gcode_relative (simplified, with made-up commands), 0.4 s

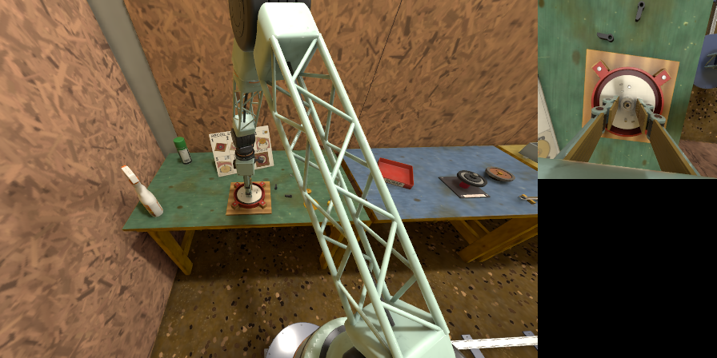R 747 281 62, 0 0 -100, -100 2 0, 43. Camera 62 206 794, 72 -4 -69, -5 -100 0

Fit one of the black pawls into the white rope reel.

G91 G1 X0.0 Y-0.4 Z1.8 A0.0 B0.0 C0.0 S40.7
